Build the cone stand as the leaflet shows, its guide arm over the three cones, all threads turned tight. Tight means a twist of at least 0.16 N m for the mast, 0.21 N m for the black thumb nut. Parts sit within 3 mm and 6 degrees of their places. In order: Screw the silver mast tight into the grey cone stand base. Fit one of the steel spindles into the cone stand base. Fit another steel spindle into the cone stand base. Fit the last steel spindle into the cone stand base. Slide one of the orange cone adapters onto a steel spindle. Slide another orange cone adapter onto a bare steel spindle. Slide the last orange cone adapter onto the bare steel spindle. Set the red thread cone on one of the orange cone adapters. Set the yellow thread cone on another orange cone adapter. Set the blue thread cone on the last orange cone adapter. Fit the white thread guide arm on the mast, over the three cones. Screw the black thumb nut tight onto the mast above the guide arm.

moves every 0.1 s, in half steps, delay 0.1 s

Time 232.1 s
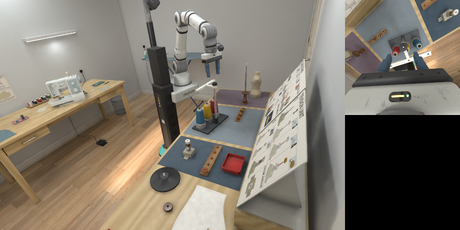C529 R546590515505599490414499449060e516514605

R481466559467500481500
R482472557469500481500
R484474554471500484500
R488480545476500487500
R491484535480500490500
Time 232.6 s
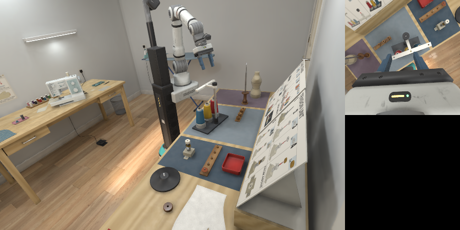C529 R542582528520591465414499449060e506504633

R493490523487500493500
R495494513493500494500
R499498506
hold
hold
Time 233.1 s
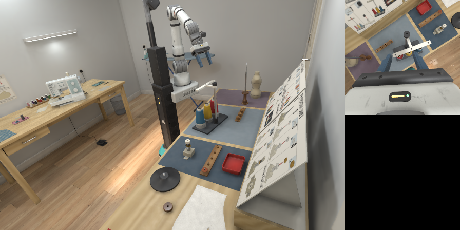C529 R540580533525587457414499449060e502503644

hold
hold
R503502497502496502486
R504504489503490507500
R509510479508482512500
R510514473511476515500
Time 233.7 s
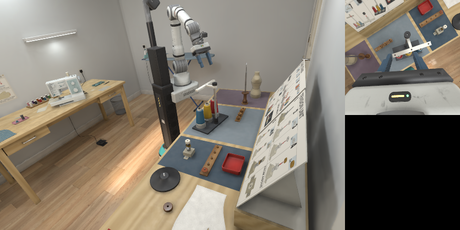C529 R541580532524588460416497445054e503503643

R511516470513470515500
R511516470513468517500
R511516468513468517500
R511516468513468517500
R511516468513468517500
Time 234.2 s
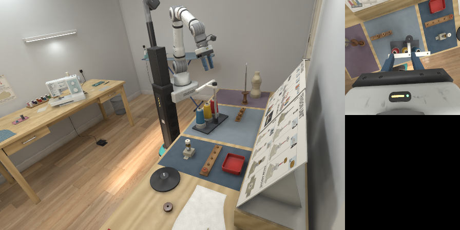C529 R544585524519595476434494425046e508506627

R509516467513470517500
R509518467513470517500
R509520467513468517500
R509522469513470515500
R508526471511472515500
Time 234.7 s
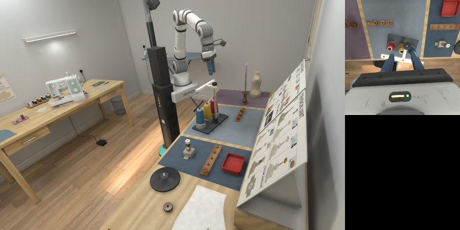C529 R546589516508599491458495409046e513511610

R507532475510476512500
R507538479508480512500
R503546486507488508500
R502550492503494505500
R500540498
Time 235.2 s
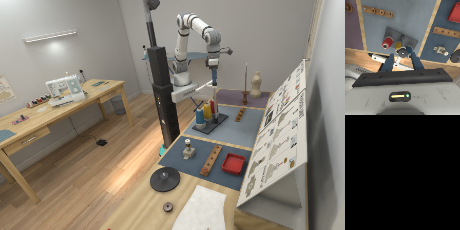C529 R547599510500600499474499403046e519518597

R500526500
hold
R500504500
hold
hold
hold
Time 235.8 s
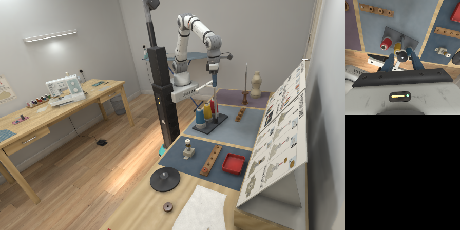C529 R547604510499600499474499403046e519520595

R500500500500498498494
R498500502500498498460
R498500502500500498460
R500498502500500500460
R500498500500500500462
hold
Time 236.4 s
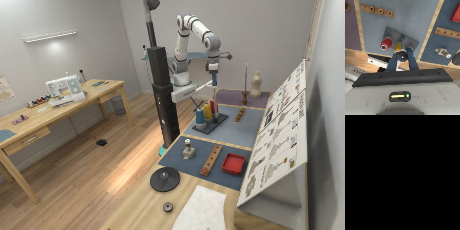C529 R547604510500600499475499403028e519519596

hold
R500500500500502500500
R500500500500510500500
R500500500500520500500
R500500500500526500500
R500500500500528500500
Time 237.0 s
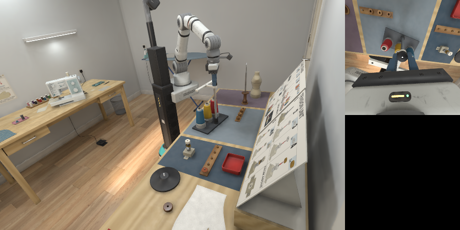C529 R547604510500600499468499405027e519519595

R500500500500526500500
R500500500500526500500
R500500500500526500500
R500500500500526500500
R500500500500528500500
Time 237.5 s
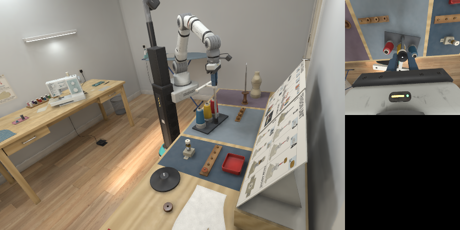C529 R547604510500600499448499414027e519519596

R500500500500528500500
R500500500500528500500
R500500500500528500500
R500500500500528500500
R500500500500528500500
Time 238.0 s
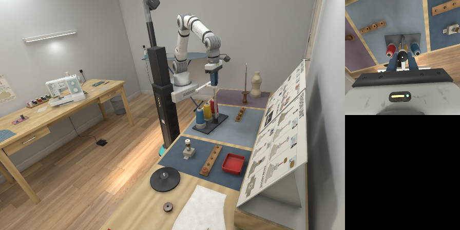C529 R547604510500600499431500428027e519519596

R500500500500528500500
R500500500500526500500
R500500500500518500500
hold
hold
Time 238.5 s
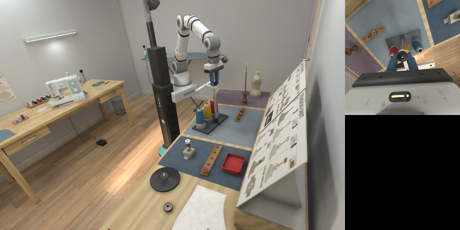C529 R547604510500600499419500442027e519519596

R500500500500512500500
R500500500500520500500
R500500500500518500500
hold
R500500500500498500500
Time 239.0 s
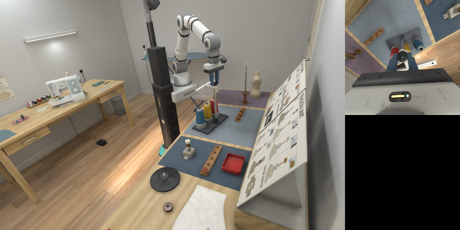C529 R547604510500600499414500450026e519519596

hold
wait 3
R500500500500498500511
hold
hold
hold
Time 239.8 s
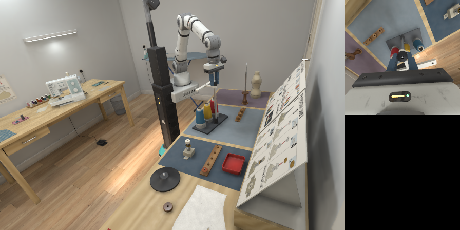C529 R547604510500600499414500449031e519519596

R500500500500498500500
R500502500500484500500
R500506500500470500500
R500508500500462500500
R500506500500460500500
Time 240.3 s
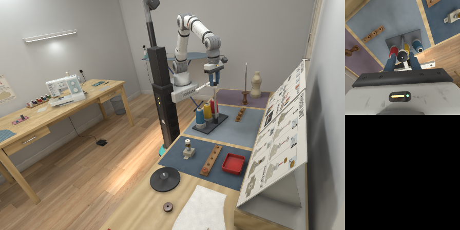C529 R547604510500600499420500440037e519519596

R500506500500460500500
R500506500500460502500
R502508500500460502500
R502508502500462500500
R500504502500476500500
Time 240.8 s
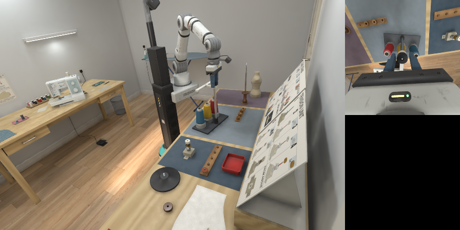C529 R547606510500600499445499416037e519520595

R500500500500490500500
hold
R502500500500500500463
R500500500
hold
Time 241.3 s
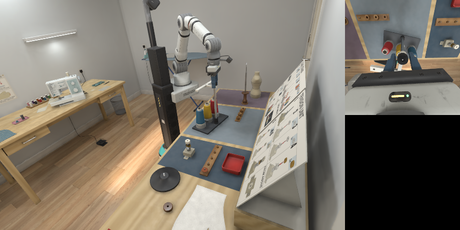C529 R547607510500600499455499411034e519520595

hold
R500500502500502500500
R500500500500516500500
R500500500502530500500
R500500500500538500500
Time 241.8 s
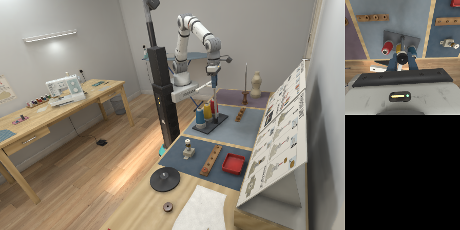C529 R547607510500600499452499412027e519520595

R500500500500542500500
R500500502500542500500
R500500502500542500500
R500500500500542500500
R500500500500538500500
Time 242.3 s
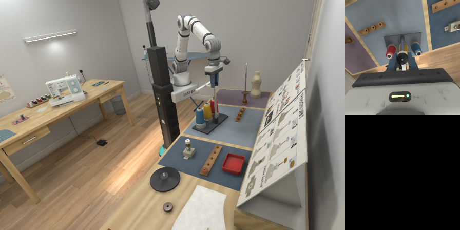C529 R547607510500600499427499432027e519520595

R500500500500526500500
hold
hold
hold
R500500500500506500500
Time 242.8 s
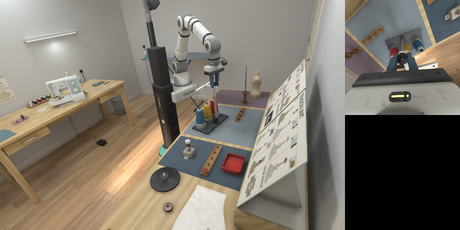C529 R547607510500600499416499446026e519520595

R500500500500512500500
hold
R500500500500506500500
hold
hold
R500500500500502500513
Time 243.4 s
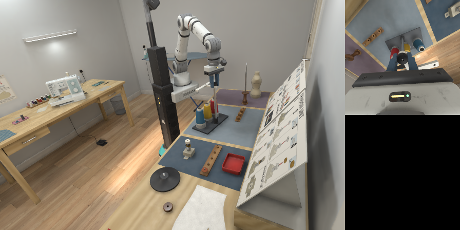C529 R547607510500600499413500450026e519520595

hold
hold
R500500500500502500500
hold
hold
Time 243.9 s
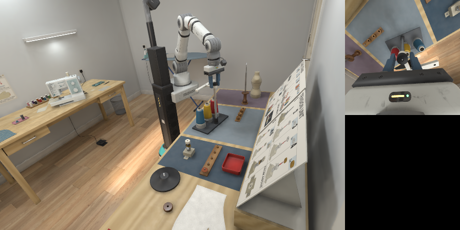C529 R547607510500600499413500451039e519520595

R502482500
R502464502
R499444504498500500500
R496438507497500497521
R495440515489500494500
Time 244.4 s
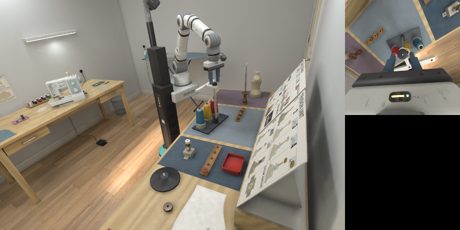C529 R547599511500600499413499452039e519519597

R492450527484500490500
R487460540478500489500
R483468550472500486500
R484474554471500484500
R484476556471500482500
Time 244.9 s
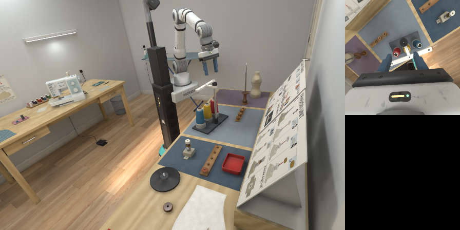C529 R544588519510598481413499451060e512510614

R485482550473500484500
R486486544474500486500
R490488537478500489500
R491490531483500492500
R494492519489500494500
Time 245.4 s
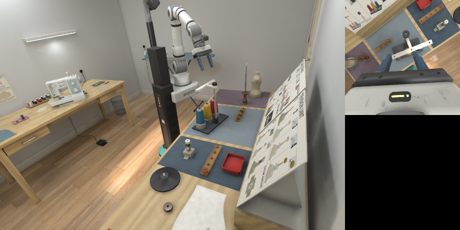C529 R541584531522589460413499451060e504504638

R496494511495500497500
hold
R500500502500500500500
hold
hold
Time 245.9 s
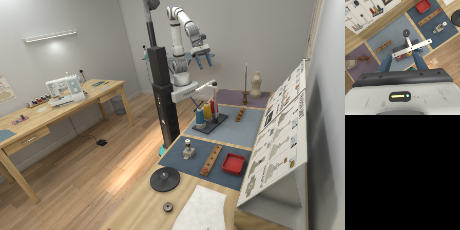C529 R540583533524587456413499451060e503503644

hold
R502500500
hold
hold
hold
